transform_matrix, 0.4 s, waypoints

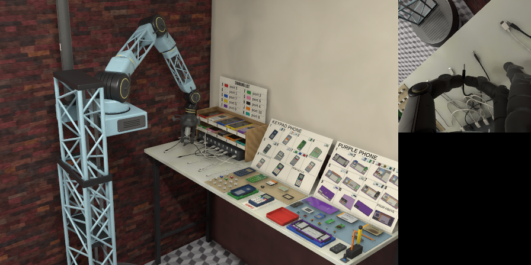R 606 202 99, -20 -8 -98, 60 78 -18, 0, tips 0 -14 158, 30 94 176, 0 8 160, -30 96 175. Camera -784 -1840 1063, 55 76 -34, 81 -58 1
matrix: -0.776 0.600 -0.195 0.606 0.622 0.779 -0.076 0.202 0.106 -0.181 -0.978 0.099; gripper: 0.000; thumb: 0.000 -0.014 0.158; index: 0.030 0.094 0.176; middle: 0.000 0.008 0.160; ring: -0.030 0.096 0.175

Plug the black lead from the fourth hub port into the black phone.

matrix: -0.204 0.970 0.135 0.644 0.965 0.222 -0.137 0.203 -0.163 0.102 -0.981 0.123; thumb: 0.000 -0.004 0.152; index: 0.030 0.094 0.177; middle: 0.000 -0.007 0.151; ring: -0.030 0.094 0.176
